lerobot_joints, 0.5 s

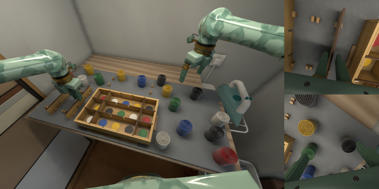R joints 102 49 -92 94 132 -113 57, 505 -274 167, -1 1 -100, 43 -90 -1, 110. L joints 97 50 -104 94 118 -93 51, 502 293 68, 0 1 -100, -34 -94 -1, 18. Torso joints 369. Base. Camera 133 -7 491, 64 -6 -76, -9 -100 0
{"right_j1.pos": 101.6, "right_j2.pos": 48.9, "right_j3.pos": -91.9, "right_j4.pos": 93.6, "right_j5.pos": 131.6, "right_j6.pos": -112.9, "right_j7.pos": 56.6, "right_grip.pos": 100, "left_j1.pos": 97.2, "left_j2.pos": 50.2, "left_j3.pos": -103.7, "left_j4.pos": 93.6, "left_j5.pos": 117.8, "left_j6.pos": -93.0, "left_j7.pos": 51.2, "left_grip.pos": 16, "t1.pos": 368.7, "forward.pos": 0.0, "left.pos": 0.0, "turn_left.pos": 0.0}

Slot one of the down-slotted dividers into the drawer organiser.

{"right_j1.pos": 101.6, "right_j2.pos": 48.9, "right_j3.pos": -91.9, "right_j4.pos": 93.6, "right_j5.pos": 131.7, "right_j6.pos": -112.9, "right_j7.pos": 56.6, "right_grip.pos": 100, "left_j1.pos": 94.1, "left_j2.pos": 49.6, "left_j3.pos": -103.7, "left_j4.pos": 92.4, "left_j5.pos": 114.7, "left_j6.pos": -90.1, "left_j7.pos": 49.9, "left_grip.pos": 16, "t1.pos": 368.7, "forward.pos": 0.0, "left.pos": 0.0, "turn_left.pos": 0.0}
